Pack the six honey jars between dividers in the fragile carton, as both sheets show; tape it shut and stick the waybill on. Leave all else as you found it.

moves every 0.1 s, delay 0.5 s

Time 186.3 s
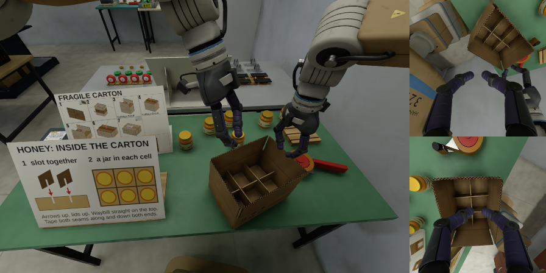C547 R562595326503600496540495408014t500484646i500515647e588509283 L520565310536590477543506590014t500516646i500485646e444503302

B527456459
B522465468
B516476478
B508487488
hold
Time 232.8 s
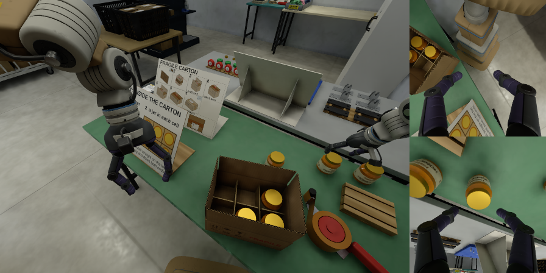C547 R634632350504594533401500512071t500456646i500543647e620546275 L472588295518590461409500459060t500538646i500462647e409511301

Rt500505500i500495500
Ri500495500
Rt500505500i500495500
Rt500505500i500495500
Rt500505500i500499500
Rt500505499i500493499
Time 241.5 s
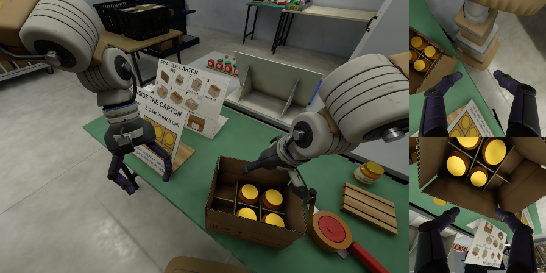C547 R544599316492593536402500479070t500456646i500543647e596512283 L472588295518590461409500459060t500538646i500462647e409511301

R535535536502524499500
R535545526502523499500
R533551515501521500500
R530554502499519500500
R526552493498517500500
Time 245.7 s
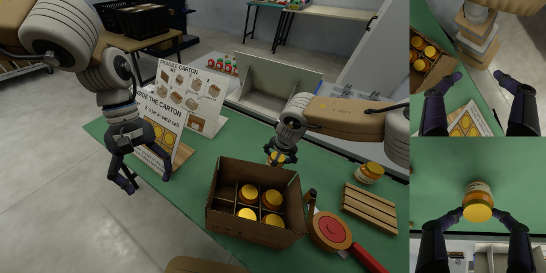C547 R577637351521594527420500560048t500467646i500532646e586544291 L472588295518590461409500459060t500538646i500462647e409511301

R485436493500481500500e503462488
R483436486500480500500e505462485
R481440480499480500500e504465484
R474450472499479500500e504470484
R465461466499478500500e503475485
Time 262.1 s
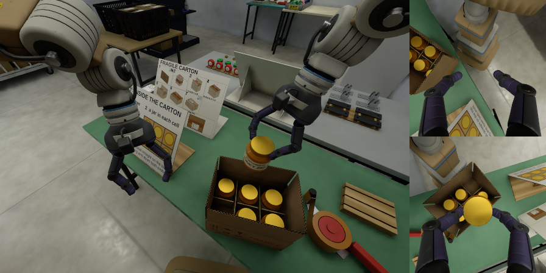C547 R539578315466593488447491584048t500467646i500532646e598510280 L472589295518590461409500459060t500538646i500462647e409511301

R502498499
hold
hold
R502498499
R503499499
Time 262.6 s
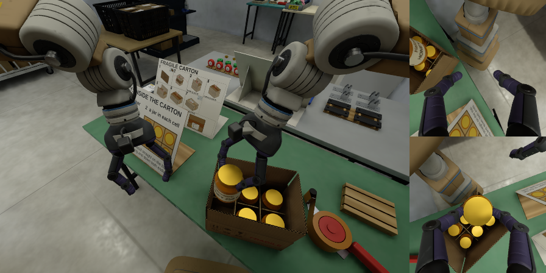C547 R519585299464591478450501586048t500467646i500532646e593517286 L472588295518590461409500459060t500538646i500462647e409511301

hold
R501499499
hold
hold
R500520498
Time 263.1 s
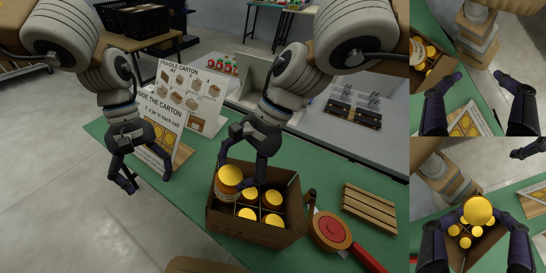C547 R520585299464591478450500586048t500467646i500532646e593517286 L472588295518590461409500459060t500538646i500462647e409511301

R500542498
R500553497
R500552498
R498550498e493530505
R497547497e493528504
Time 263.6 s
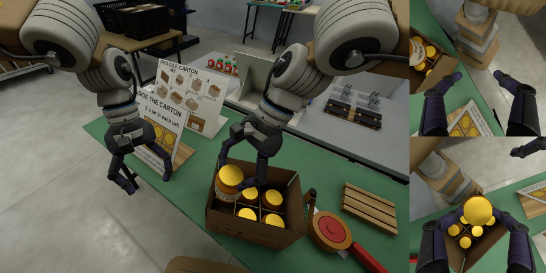C547 R520586299464591478450500586048t500467646i500532646e593518286 L472588295518590461409500459060t500538646i500462647e409511301

R498538497e494523504
R500532498
R501532499
R501535499
R501529499
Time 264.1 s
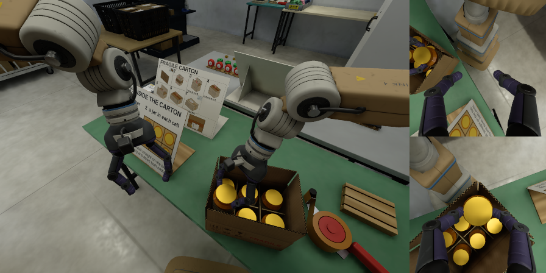C547 R519611299464591478449501586048t500467646i500532646e592534290 L472588295518590461409500459060t500538646i500462647e409511301

R501520499t500519495i500472491
R501509499t500507499i500490498
Rt500499500i500501500
Rt500497500i500503500
Rt500496500i500504500
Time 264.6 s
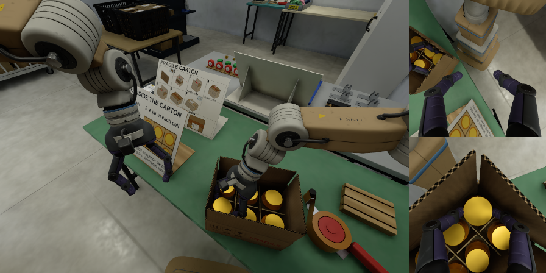C547 R518632299464591478449501586048t500467646i500532646e589547291 L472589295518590461409500459060t500538646i500462647e409512301

hold
hold
hold
Ri500501500
hold
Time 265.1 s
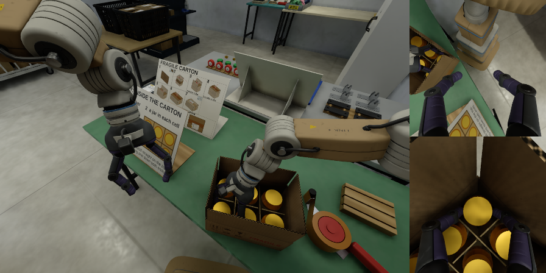C547 R518638299464591478449500586053t500465646i500534647e588550290 L472589295518590461409500459060t500538646i500462647e409512301

Rt500499500
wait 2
R501484499
R501468499
R504451499e509468500
R506439500e510461497
R507433500e509458495
R508434502t500495500i500505500e507459493 L501499500501502499500t500506500i500494499
R512448513500503503500e512472492 L501501506505511495500t500518500i500482499
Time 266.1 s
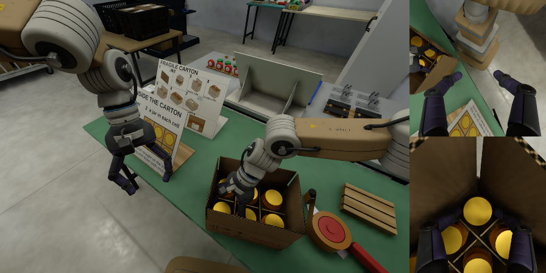C547 R518635299464591478449500586059t500461646i500537646e588549290 L472589295518590461409500459060t500538646i500462647e409512301

R515463524500505506500i500505500e515484492 L502502512510521491500t500529500i500471500
R516474525503501507500 L503502514512527488500t500527501i500474501
R513479519506494506500 L502502512512529488500t500518500i500481500
R509483513509488504500 L500501510512529489500i500490499
R507486509511485503500 L500501508513529489500t500504499
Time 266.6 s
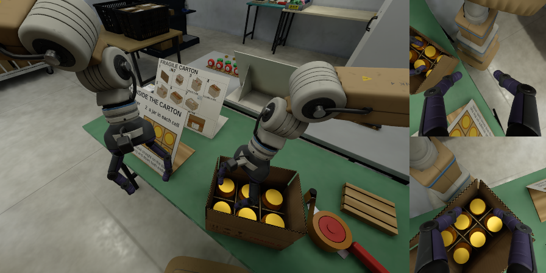C547 R521605300463591479450499586061t500460646i500538646e594529288 L472588296518590461409501460062t500539646i500461647e409511301

R506489506512482502500 L500501508513530490500
R505491505512480502500 L500501507512530491500t500501500e501495498
R503492504512479501500 L500501507512530491500e501495498
R502494503513477501500 L501501507512530491500e499496498
R502495501514476500500 L500500506512530492500
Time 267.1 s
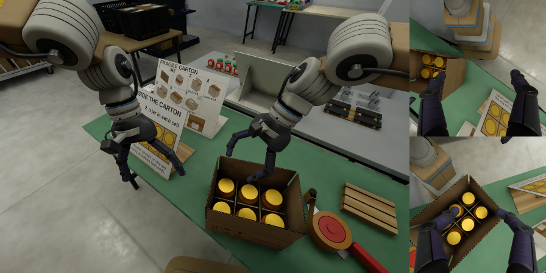C547 R527591311455588484446488583070t500457646i500543646e600522285 L473590302520593470403522506126t500573647i500428647e409510300

R502496500514475500500 L500500506512530492500
R501496500514474500500 L501500506513530493500
R501498500513473500500 L501500506513530493500
R501499500513472500500 L501499505513530494500
R501500500513472500500e491489498 L501499505513531494500
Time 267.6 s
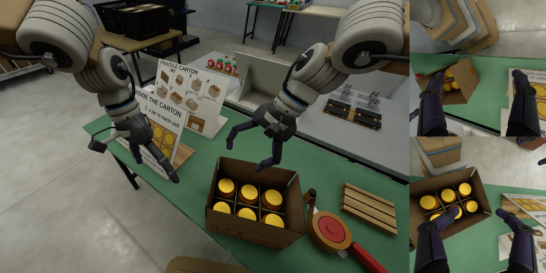C547 R529588314457590488422470554070t500457646i500543646e599517283 L473592307522595479426530560126t500575646i500426647e408508299

R501500500513472500500 L501500506513530495500
R501501501513471500500 L501500506513531495500e498498498
R501503501513471500500 L501499505514530495500e498497497
R501503501513470500500 L501499505514530495500e497498497
R501503501512470501500 L502499505514530496500
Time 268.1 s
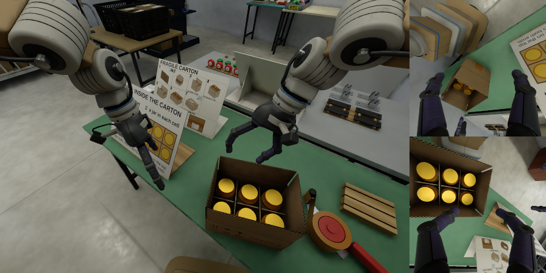C547 R530587315462592490407462504070t500457646i500543646e597512282 L473592311526596488472519594126t500575646i500426647e406508298

R502505502512470501500 L502499506514530496500
R502506503512471502500 L502498507515530496500
R502507503512471503500 L502499506515530497500
R503508504511471503500 L502499506515530498500
R505509506511472504500 L502499507516530498500
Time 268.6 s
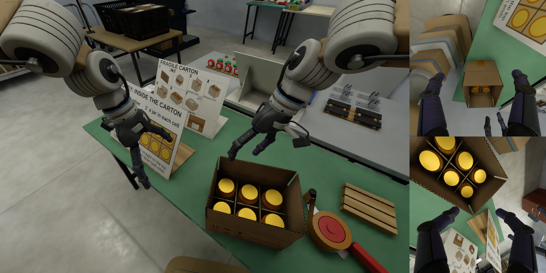C547 R530588316466594493420468450070t500457646i500543646e593507281 L474593315530595496527496596126t500575646i500426647e405507296

R506511508512474506500 L502499508516529498500e496500498
R507513510512475507500 L502500509516528498500e497501499
R511516512512477509500 L502500510516528498500e495508501
R513517514512481510500 L502500511516527498500e493513503
R510511509508489507500e514518502 L501500507510517499500e495510503
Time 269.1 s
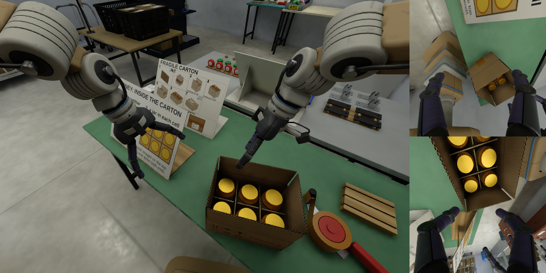C547 R531592318466594494459480411070t500457646i500543646e592507281 L475593319535594503571472564126t500575646i500426647e403507295

hold
hold
hold
hold
R501499499
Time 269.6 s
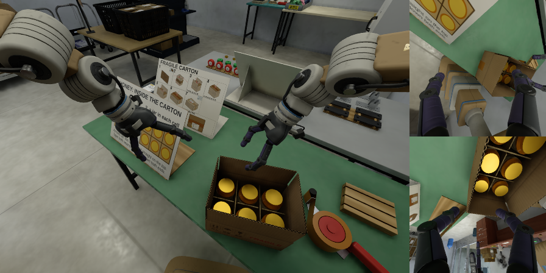C547 R535600325455589497502498400070t500457646i500543646e597513283 L475593325541591510590458512126t500575646i500426647e400510295

B499498496
L501498498501500500500 B495493483
L502498498 B490486465
B486479449
B483475439
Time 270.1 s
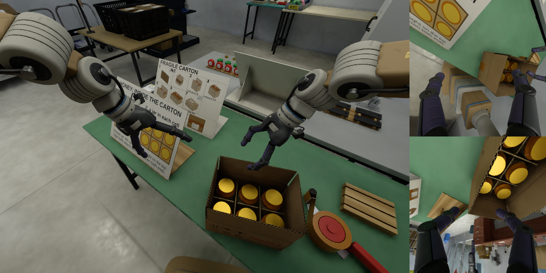C547 R536601326453588498506501400070t500457646i500543646e600515283 L475593326542590510590458505126t500575646i500426647e399511295

B482473434
B483475438
R498499499 B486479448
B490485463
B495492482
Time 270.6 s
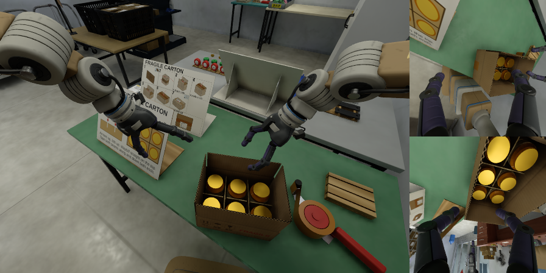C547 R537601325454589498506501400070t500457646i500543646e601515282 L476593325542590511590457505126t500575646i500426647e400510295

hold
hold
hold
hold
hold
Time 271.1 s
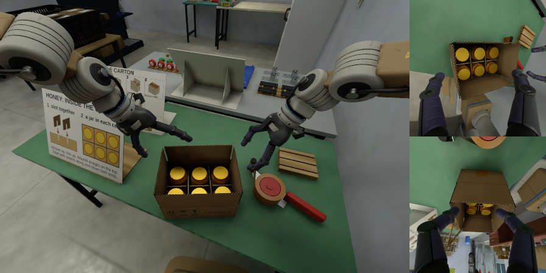C547 R536601326453588498506501400070t500457646i500543646e599515283 L475593326541590511591458505126t500575646i500426647e398511296

hold
hold
R499499500 L499499501
R499499501499501500500 L499499503
hold
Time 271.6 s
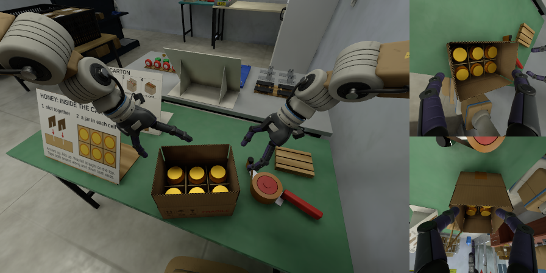C547 R536601326454589498506501400070t500457646i500543646e600515283 L476593326542590511590457505126t500575646i500426647e399511295

hold
hold
hold
L500499499
R499507499 L502507499
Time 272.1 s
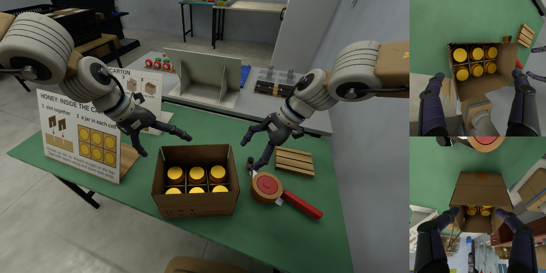C547 R536601326453588498506500400070t500457646i500543646e599516283 L475593326542590511590457505126t500575646i500426647e399511295

R496521499 L505520499500501500500
R493532498501500501500 L507531499
R493534499 L507534499
R488527498e493525509 L512528499
R479514497e487517508 L522514499
R473505497e481512508 L528505499
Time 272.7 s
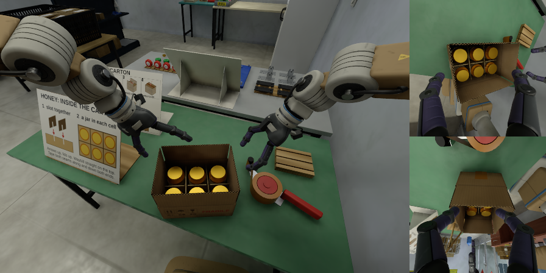C547 R535604327454589497505500400070t500457646i500543646e599516284 L476596327542590511590458505126t500575646i500426647e399511296

R473505497e481508507 L529504499
R475509497e482512507 L527508500500500501500i500504502
R479515498e482515506 L524515499500500502500i500508504
R485518498 L521522499500500506500i500510505
R492522498i500500501 L517530499500500512500i500512505
